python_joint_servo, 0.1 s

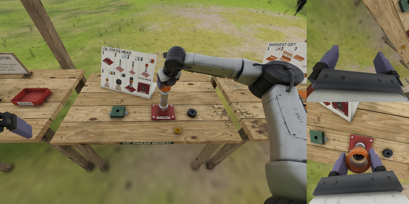R joints 107 62 -102 99 -99 79 55, 576 -405 1017, 35 -10 -93, -30 -95 0, 56. L joints 115 35 -97 91 -70 91 52, 552 160 1127, 7 -8 -99, -7 -99 8, 94. Torso joints 257. Base. Head -38 47. Camera 223 -49 1407, 54 -42 -73, -62 -79 0
right.servo_j([1.862, 1.088, -1.786, 1.725, -1.729, 1.371, 0.954])
right.gripper.move(0.056)
left.servo_j([2.009, 0.612, -1.700, 1.590, -1.226, 1.582, 0.912])
left.gripper.move(0.094)
torso.move(0.257)
base.move(0.000, 0.000, 0.000)
head.move(-0.666, 0.815)

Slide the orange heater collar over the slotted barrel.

right.servo_j([1.853, 1.089, -1.788, 1.727, -1.735, 1.363, 0.958])
right.gripper.move(0.046)
